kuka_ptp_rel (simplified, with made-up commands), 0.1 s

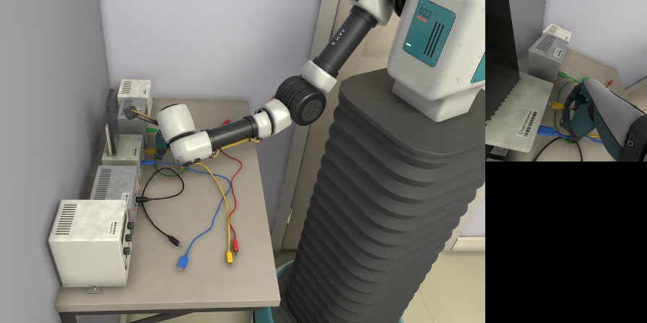R joints 29 0 58 -38 -96 128, 496 -353 34, 22 -14 -97, -55 -84 -1, 0, tips 17 38 106, 19 55 108, 6 44 65, -10 42 58, -21 41 52. Torso joints 457. Base. Camera 797 494 786, -42 -63 -65, -87 49 9

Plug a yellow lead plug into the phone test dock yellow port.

PTP_REL {A1 0.11, A2 -0.03, A3 0.06, A4 -0.03, A5 -0.14, A6 -0.09}
